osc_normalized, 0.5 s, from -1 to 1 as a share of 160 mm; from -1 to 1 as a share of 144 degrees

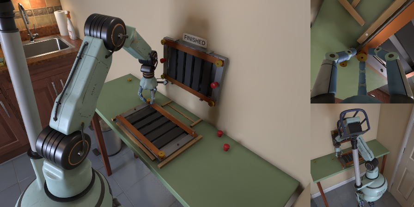R 463 217 45, 0 0 -100, -96 -26 0, 34, tips 0 -25 147, 22 12 146, -22 13 146. Base. Camera -67 -503 677, 50 63 -59, 78 -63 -2

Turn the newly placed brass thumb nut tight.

[-0.008, 0.011, -0.001, 0.000, 0.000, 0.002, 0.51, 0.000, 0.000, 0.000, 0.000, 0.000, 0.000, 0.000, 0.000, 0.000, 0.000, 0.000, 0.000]
